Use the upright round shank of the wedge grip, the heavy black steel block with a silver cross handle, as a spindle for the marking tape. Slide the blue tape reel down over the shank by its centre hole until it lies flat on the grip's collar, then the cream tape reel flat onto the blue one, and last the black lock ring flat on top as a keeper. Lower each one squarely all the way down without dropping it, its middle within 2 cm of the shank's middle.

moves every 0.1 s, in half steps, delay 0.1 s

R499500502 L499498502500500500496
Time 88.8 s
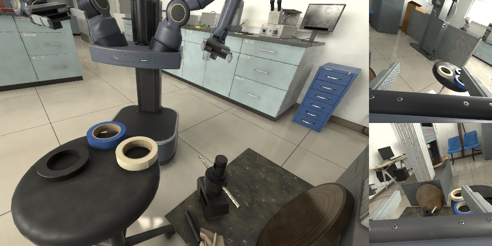C533 R405508408587507452452521415110e346430460 L531528430484507401405471513110e558448489

L489502495501502498500
L473508483506504494487
L449518465513508491500
L427526451517510487484
L412530442521512485500
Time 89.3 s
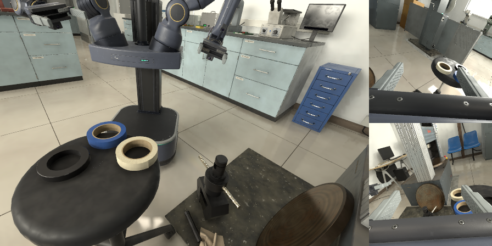C533 R405508408587507452452521415110e346430460 L524531425481513403404475515090e558448486

L405532440524514484490
R499498502 L404534439524516484500
L405534440524514484491
L405534440524514484500
L406532443524514484490
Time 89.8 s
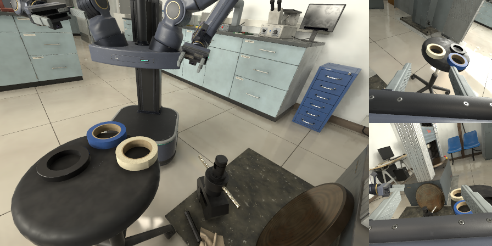C533 R405508408587507452452521415110e346430460 L500540409473536411404484523068e557452467

L409532442522514483500
L407532441522514483491
L423528454520512487500e413478414
L443520466516508489500e391458429
L461514475511506493500e370444444
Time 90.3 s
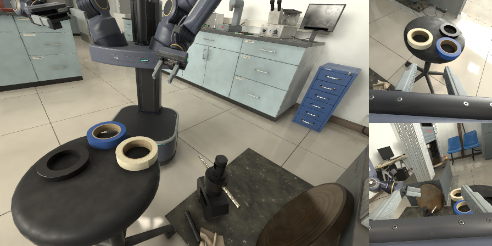C533 R405508408587507452452521415110e346430461 L478548395469555423406491532049e541450440

L465510478509506494500e352442454
L465510478509504494500e357452468
L458512473510506492495e349462477
L449516468513508491500e347470488
L441518463515510488500e355480498
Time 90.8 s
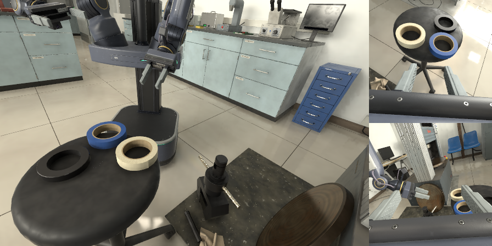C533 R405508408587507452452521415110e346430461 L468552388468563430407494536049e506438429

L432522457516510486500e376492505
L419526449520512484500e387502507
L409530445522514483500e398512504
L410530443524514484500e419522496
L419528449521512485500e449530487
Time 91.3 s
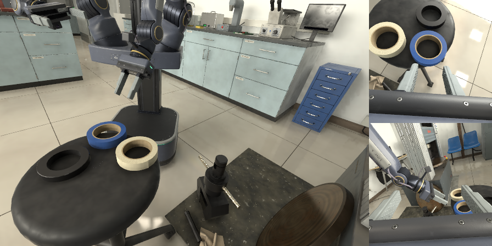C533 R404508408587507452452521415110e346430461 L448559375470578445411498546044e475437429

L427524454517510487500e480534476
L444518465514508490500e504532472
L464512475510506492500e514526474
L480506487507504497500
hold
